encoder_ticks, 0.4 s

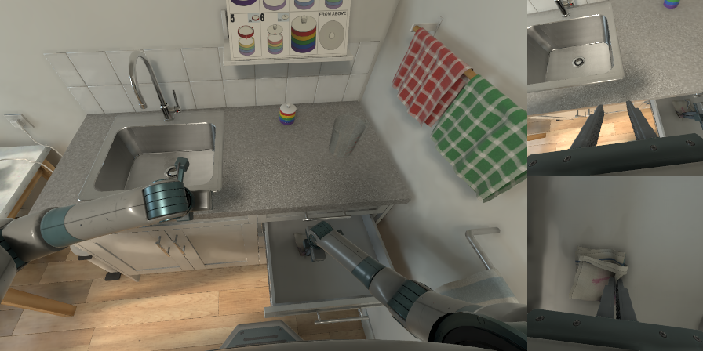R joints 12 19 -39 66 21 -60 117, 478 -238 634, 10 0 -99, -99 -2 -10, 5. L joints 47 39 -74 134 26 -99 81, 512 157 1051, 50 0 -87, 0 -100 0, 50. Torso joints 942. Base. Head -5 52. Camera 129 -6 1660, 61 -5 -79, -9 -100 0
2185,2265,1599,2796,2292,1367,3382,5,2578,2497,1204,3574,2348,926,2964,50,942,0,0,2048,1990,2640

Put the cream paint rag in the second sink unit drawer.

2177,2341,1557,2959,2323,1278,3272,0,2578,2497,1204,3575,2348,925,2965,50,942,0,0,2048,1990,2640
